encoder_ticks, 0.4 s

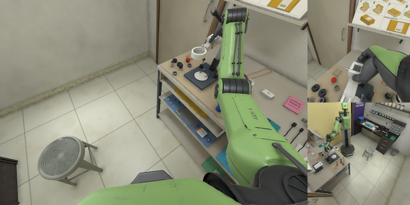R joints 62 22 58 -71 45, 766 -411 266, 42 14 -90, 59 -79 16, 38, tips 16 20 125, 23 73 125, 6 72 125, -11 43 55. Torso joints 713. Base. Camera 123 -8 617, 57 -6 -82, -11 -99 0
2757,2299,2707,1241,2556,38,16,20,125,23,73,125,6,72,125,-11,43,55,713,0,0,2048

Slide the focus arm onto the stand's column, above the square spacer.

2916,2338,2444,1342,2542,23,21,59,109,22,55,120,6,54,118,-11,43,55,713,0,0,2048
